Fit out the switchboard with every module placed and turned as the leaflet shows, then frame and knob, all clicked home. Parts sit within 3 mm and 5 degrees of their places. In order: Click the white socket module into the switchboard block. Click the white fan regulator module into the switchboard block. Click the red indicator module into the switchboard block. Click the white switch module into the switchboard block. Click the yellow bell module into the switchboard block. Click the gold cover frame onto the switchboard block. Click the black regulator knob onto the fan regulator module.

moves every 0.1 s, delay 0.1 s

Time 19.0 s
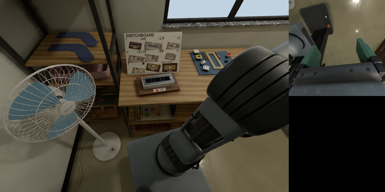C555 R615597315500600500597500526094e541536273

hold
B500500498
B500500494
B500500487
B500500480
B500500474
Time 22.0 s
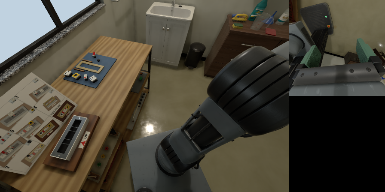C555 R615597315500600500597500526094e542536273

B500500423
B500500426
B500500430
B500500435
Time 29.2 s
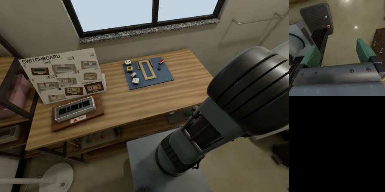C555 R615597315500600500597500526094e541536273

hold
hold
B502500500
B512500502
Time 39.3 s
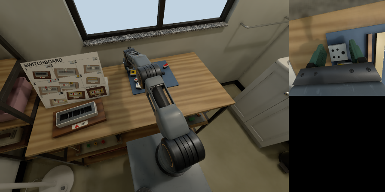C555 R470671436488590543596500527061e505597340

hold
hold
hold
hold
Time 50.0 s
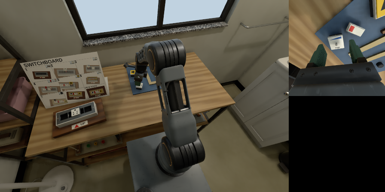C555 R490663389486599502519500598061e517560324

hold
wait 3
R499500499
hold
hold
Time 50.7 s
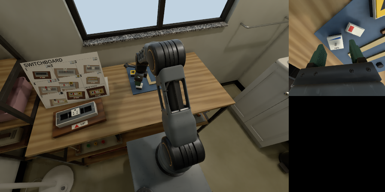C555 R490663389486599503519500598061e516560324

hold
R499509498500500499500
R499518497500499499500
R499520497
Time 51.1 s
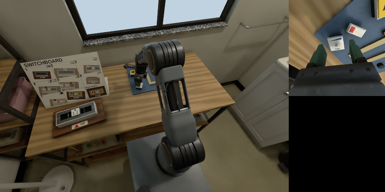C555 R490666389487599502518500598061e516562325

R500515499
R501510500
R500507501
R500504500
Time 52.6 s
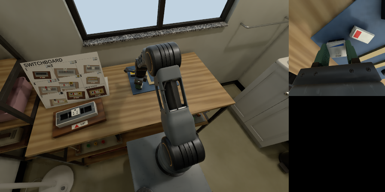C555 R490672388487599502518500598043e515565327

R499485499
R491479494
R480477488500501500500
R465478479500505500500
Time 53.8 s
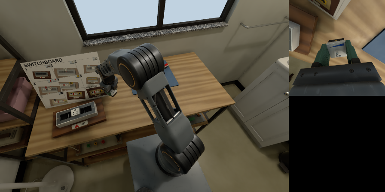C555 R441656359490599508559499581043e495556306

R446494467500518501500
R445494467499518500500
R445494467499518500500
R445494467500518500500
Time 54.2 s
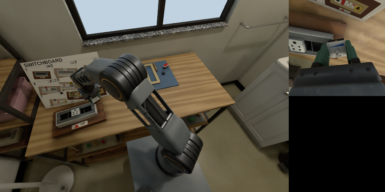C555 R418653345493599510578499563043e484561300

R445494466500518501500
R445495467500517501500
R447497468500516501500
R452499471500512500500
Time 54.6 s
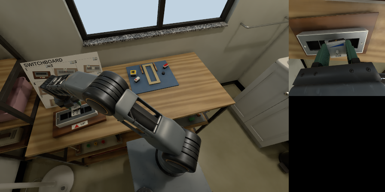C555 R395651331495599512591500542043e472572294

R460501476500507500500
R473503484
R485505491
R493503496
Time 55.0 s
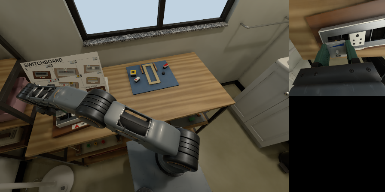C555 R383653323496599512593499536043e464585291

hold
R500500500
hold
hold
R501502501
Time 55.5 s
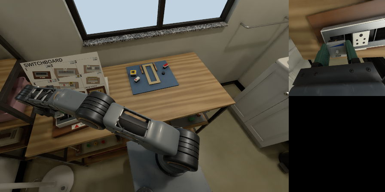C555 R382653322496599512593500536043e463586291

R502504502499499501500
R501505502
R500505501
R500506500
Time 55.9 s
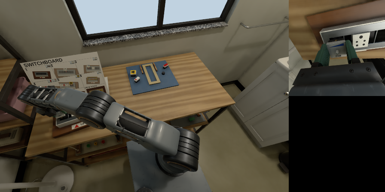C555 R382655323495599511593501537043e464586292

R500506500
R501505500
R500505500
R500505500
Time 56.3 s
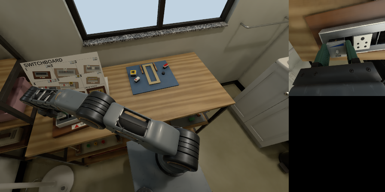C555 R383657323495599511593501537043e463586292

R500506500
R500506500
R500506500
R500506500
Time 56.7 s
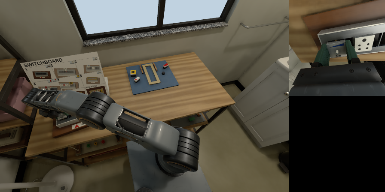C555 R382660323495599511593501537043e463587292

R500506500
R500506500
R500505500
R500505501
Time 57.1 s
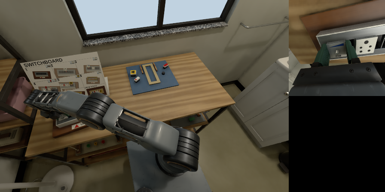C555 R382662323495599511593501537043e463588292

R500508501
R500510501
R500512500
R500515500
R500517500
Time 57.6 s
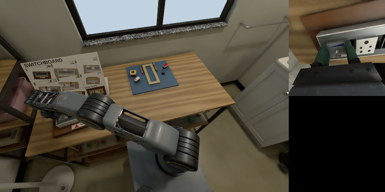C555 R382662323494599511593501537043e462589292

R500520501
R500522501
hold
R500522501
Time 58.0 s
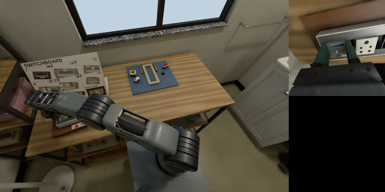C555 R381663323494599512593501537043e461589292

hold
hold
R499502501
hold
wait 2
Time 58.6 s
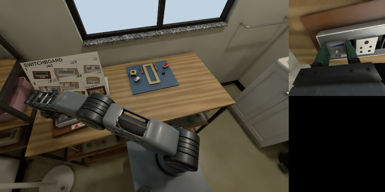C555 R382662323495599512593501537043e462588292

hold
hold
R500501500
R501500500499500499512
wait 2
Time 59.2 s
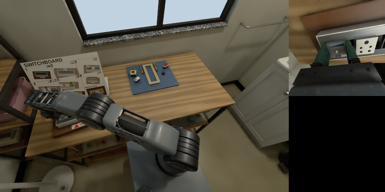C555 R382662323495599512593501537044e463588292

R500500500
R500499500
R502495500
R506489500500500500506
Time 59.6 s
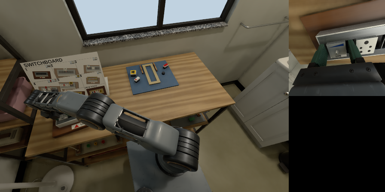C555 R383662323495599511593500537055e463589292

R514486506
R524487515
R537490526501499501500
R547494533502498501500
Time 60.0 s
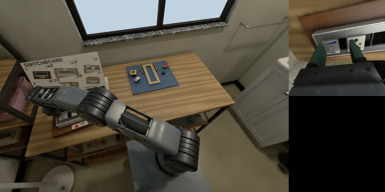C555 R388657326495599511593500537061e466580293

R553497538502498501500
R554499540503497501500
R553500541504497501500
R553500540505496501500
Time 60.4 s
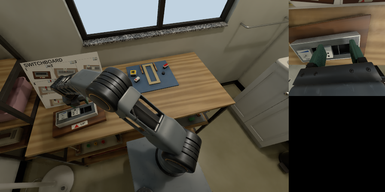C555 R412656343492599515591501541061e482563299

R553501541504496501500
R553501541504496502500
R553501540504497502500
R553500540505497502500
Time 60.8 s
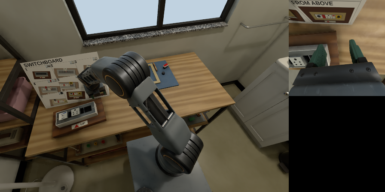C555 R434656360488597520589501546061e493557305

R553500541505496502500
R552501541504496502500
R552501540504496502500
R552501540504496502500
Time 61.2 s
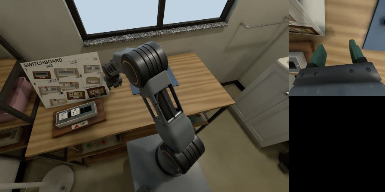C555 R456656378484595526586501551061e504555312

R552500540504496502500
R552500541504497502500
R552500541505496502500
R553500541505496502500
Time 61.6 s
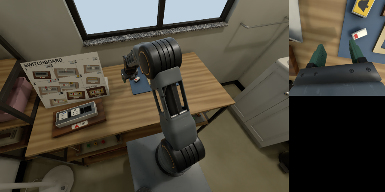C555 R478656395479593530584501555061e515557319

R553500541504496503500
R552500540504496503500
R552500540504496502500
R552500540504496502500
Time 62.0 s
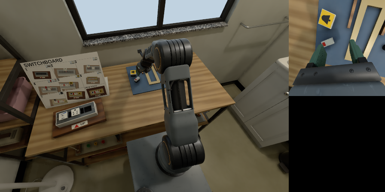C555 R500656412474590534580501560061e525562327

R553500541504496503500
R552501541504496503500
R552501541504497502500
R551503540503498502500
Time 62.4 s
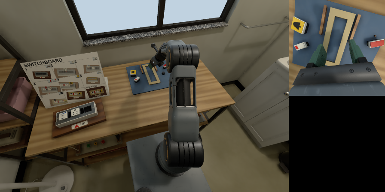C555 R522657429468587537577501564061e537575337

R546505536502499501500
R537508530
R524509521501500500500
R513509513
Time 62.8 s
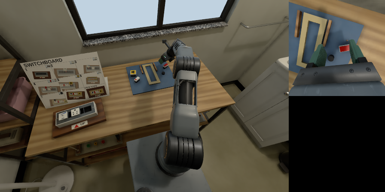C555 R540659443466586538575500566061e545595344

R505505506
hold
hold
hold
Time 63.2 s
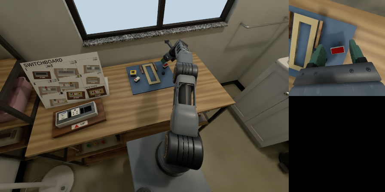C555 R542661446466586539575500566061e546599345

R499509499500499499500
R498518497500498499500
R498521497500498500500
R500515499
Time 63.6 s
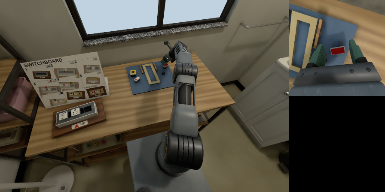C555 R542666445466586538574500567061e546600345

R501510500
R500507500
R500505500
hold
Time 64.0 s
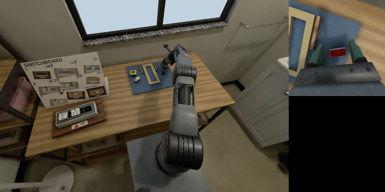C555 R542670445466586538574500567061e546603345

R500500500
R500499500500500500474
hold
hold
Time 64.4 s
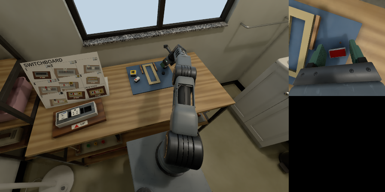C555 R542670445466586538574500567061e546603345

hold
hold
hold
hold
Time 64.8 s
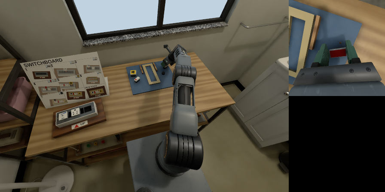C555 R542670445466586538574500567044e546603345

hold
R500493498
R498485495
R489478487
R477476478500498500500
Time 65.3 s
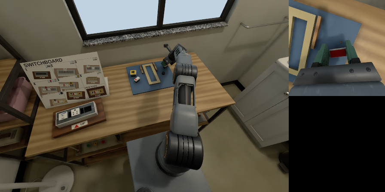C555 R541666443466586538574500567044e545594344

R463478467500496500500
R452483460500493500500
R446490457499490500500
R445494458499487500500
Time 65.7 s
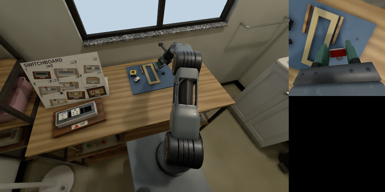C555 R525658429463586536569499572044e537572335

R444496458499486500500
R444496457499485501500
R444496457500485501500
R444496458500485501500
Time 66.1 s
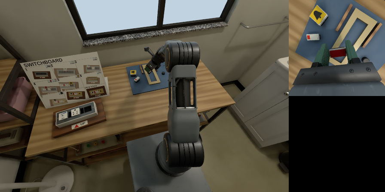C555 R502656411457586528554499584044e528562327

R444496458500485500500
R445496458499485500500
R444496457499485501500
R445496458500485501500
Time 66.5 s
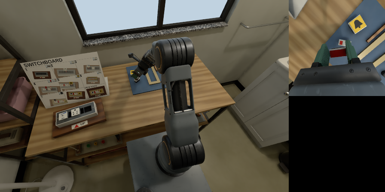C555 R479654394452586518534499594044e518556320

R445496458500485501500
R445496458499485500500
R445496458499485500500
R445495458500485501500
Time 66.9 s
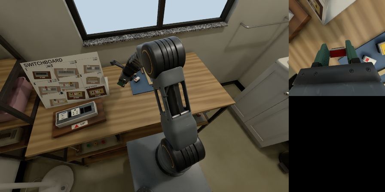C555 R456652376449586507514500599044e509554313

R446495457500485501500
R446496458500485501500
R446496458499486500500
R446496458499486500500
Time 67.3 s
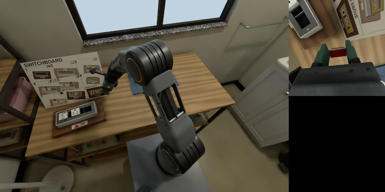C555 R433650358448585496492499600044e500554307

R446495458500485501500
R446495459500486501500
R446496459500488500500
R447498460500490500500
